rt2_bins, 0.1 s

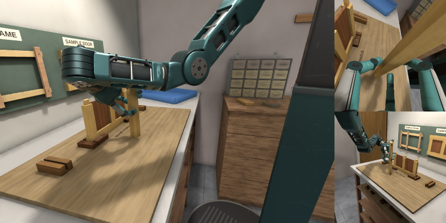R 359 280 977, 9 -83 -55, -99 -11 0, 45, tips 0 -30 153, 27 15 152, -27 16 153. Base. Camera -72 597 1118, 61 -72 -32, -76 -65 -1

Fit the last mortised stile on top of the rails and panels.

0 128 127 128 128 128 128 192 128 130 128 128 128 128 130 127 128 128 128 128
